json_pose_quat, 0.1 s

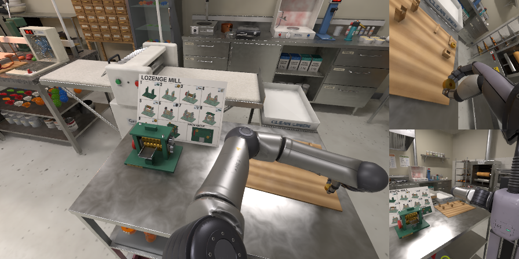R -311 -500 75, 0 0 -100, -47 -88 0, 22, tips 13 21 104, 20 56 105, 5 56 105, -8 35 48. Base. Head -78 40. Camera 65 -86 603, 16 -75 -64, -98 -21 0
{"arm": {"position": [-0.311, -0.500, 0.075], "rotation": [0.002, -0.970, 0.243, -0.002], "gripper": 0.022, "thumb": [0.013, 0.021, 0.104], "index": [0.020, 0.056, 0.105], "middle": [0.005, 0.056, 0.105], "ring": [-0.008, 0.035, 0.048]}, "base": [0.000, 0.000, 0.000], "head": [-1.360, 0.699]}

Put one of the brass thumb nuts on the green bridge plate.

{"arm": {"position": [-0.275, -0.504, 0.104], "rotation": [-0.001, -0.985, 0.171, -0.004], "gripper": 0.008, "thumb": [0.013, 0.025, 0.103], "index": [0.019, 0.053, 0.105], "middle": [0.005, 0.053, 0.104], "ring": [-0.008, 0.036, 0.049]}}
